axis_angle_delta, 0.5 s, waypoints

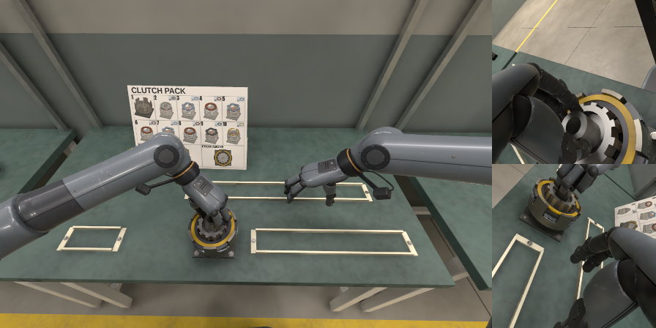R 430 -197 148, -1 0 -100, 26 97 0, 88, tips 17 -6 124, 28 99 125, 6 99 125, -13 41 66. L 407 66 115, -2 -1 -100, 55 83 -1, 26, tips 16 -26 123, 26 -70 125, 6 -67 124, -13 -42 57. Base. Camera 130 -6 632, 67 -5 -74, -7 -100 0

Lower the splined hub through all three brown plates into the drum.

right position: -0.1 0.0 0.0; rotation: 0.52 0.09 0.85 0.5; thumb: 0.0 0.0 0.0; index: 0.0 0.0 0.0; ring: 0.0 0.0 0.0
left position: -0.1 0.0 -0.5; rotation: -0.33 -0.85 -0.42 0.1; gripper: 1.2; thumb: 0.5 -3.3 -1.3; index: -0.2 1.9 -0.6; middle: 0.0 1.6 -0.7; ring: 0.0 0.0 0.0
base: 0.0 0.0 0.0
